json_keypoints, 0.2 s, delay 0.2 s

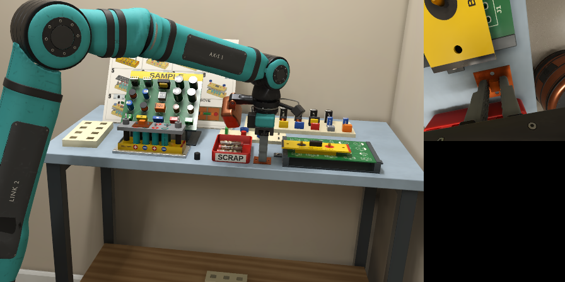R 542 -547 865, 0 0 -100, -100 2 0, 17. Camera -696 -525 1312, 94 9 -32, 10 -99 3
{"arm": {"points": [542.3, -547.1, 985.0, 560.9, -547.4, 865.0, 523.9, -546.5, 865.0]}}

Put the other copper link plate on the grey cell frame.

{"arm": {"points": [542.5, -547.2, 996.8, 552.4, -547.2, 876.8, 532.4, -546.7, 876.8]}}
